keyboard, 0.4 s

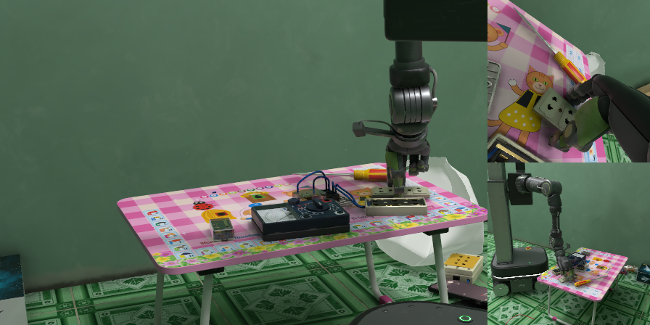R 271 455 1477, 0 100 0, 13 0 99, 64, tips 16 10 113, 26 90 113, 7 90 114, -12 47 63, -26 44 58. Camera 766, -1 26 97, 100 5 0

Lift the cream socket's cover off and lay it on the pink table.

> a1 r19 w1 x1
